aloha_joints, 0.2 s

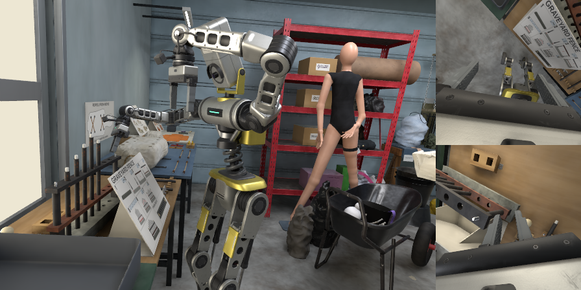R joints 1 74 3 107 -94 73 15, 431 -393 255, 38 27 -88, 6 -96 -27, 27. L joints 145 44 -113 105 131 -98 56, 357 188 505, 0 0 -100, 0 -100 0, 110. Torso joints 466. Base. Camera 733 966 541, -55 -82 -17, -83 55 7
[2.538, 0.763, -1.979, 1.835, 2.289, -1.702, 0.976, 1.00, 0.022, 1.291, 0.061, 1.869, -1.647, 1.270, 0.254, 0.24, 0.466, 0.000, 0.000, 0.000]

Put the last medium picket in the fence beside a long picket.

[2.538, 0.762, -1.979, 1.834, 2.289, -1.702, 0.976, 1.00, 0.090, 1.313, -0.033, 1.782, -1.632, 1.353, 0.292, 0.24, 0.466, 0.000, 0.000, 0.000]
